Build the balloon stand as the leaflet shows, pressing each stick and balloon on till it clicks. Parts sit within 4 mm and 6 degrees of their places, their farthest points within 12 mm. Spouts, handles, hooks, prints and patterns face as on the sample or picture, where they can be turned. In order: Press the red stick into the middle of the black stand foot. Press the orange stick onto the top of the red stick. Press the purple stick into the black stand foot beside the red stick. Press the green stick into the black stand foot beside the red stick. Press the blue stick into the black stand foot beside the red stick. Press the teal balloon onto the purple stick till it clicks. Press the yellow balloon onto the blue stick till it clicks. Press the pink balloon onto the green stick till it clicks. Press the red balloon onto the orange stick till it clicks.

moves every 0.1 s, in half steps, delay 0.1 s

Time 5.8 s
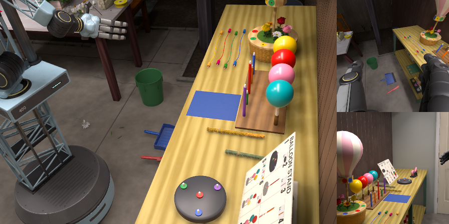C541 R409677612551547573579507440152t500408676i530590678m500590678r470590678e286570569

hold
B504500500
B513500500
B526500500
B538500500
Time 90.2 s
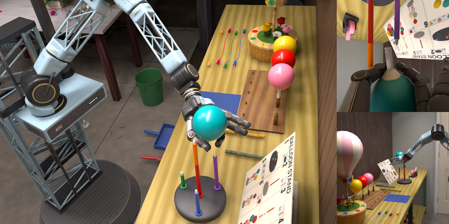C541 R512707438524536410597496525013t500481676i530624657m500517678r470625657e431617573

R503492482500518500500
R502496480500518500500
R503498482500518500500
R504500484500516500500
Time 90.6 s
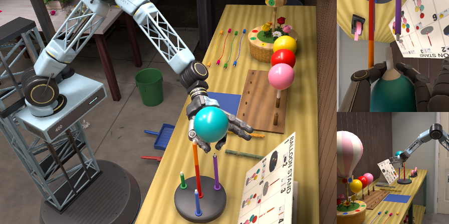C541 R512705434512536407599496511013t500481676i530624657m500517678r470625657e433615564

R501500486500512500500
R501500490500508500500
R500498496
R501498497500502500500
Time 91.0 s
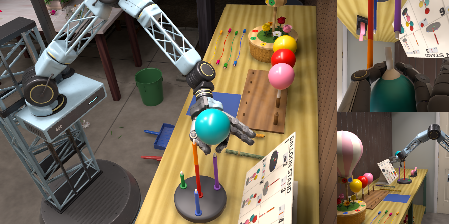C541 R513705432504536407600496503013t500481676i530624657m500517678r470625657e436616559

hold
hold
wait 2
R501502502499500498500
R502502503498500497500
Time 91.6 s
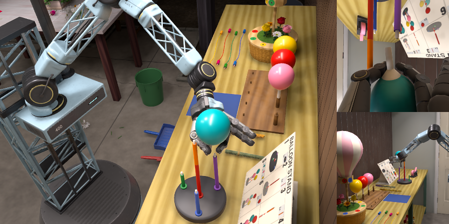C541 R513705432504536407600496503013t500481676i530624657m500517678r470625657e436616559

R505504504496500493500e506516522
R505504504496500489500e509522527
R506504506495500487500
R507504508494498490500
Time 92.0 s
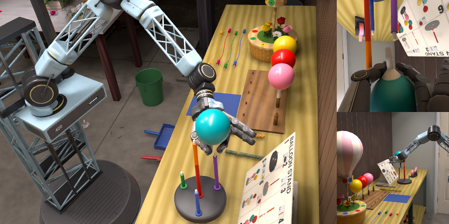C541 R513706432505534406600491503013t500481676i530624657m500517678r470625657e437619562

R508504505494498490500
R506506506495500491500
R502504503496500493500
R501502502497500495500
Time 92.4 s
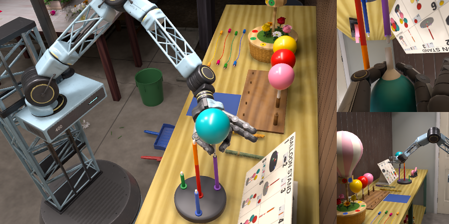C541 R515707434508529405599483504013t500481676i530624657m500517678r470625657e439624568

hold
hold
hold
hold
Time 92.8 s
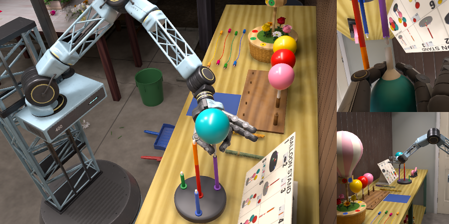C541 R515707434509528404598482504013t500481676i530624657m500517678r470625657e439625569

R501506497
R501512497
R501514497
R500514500
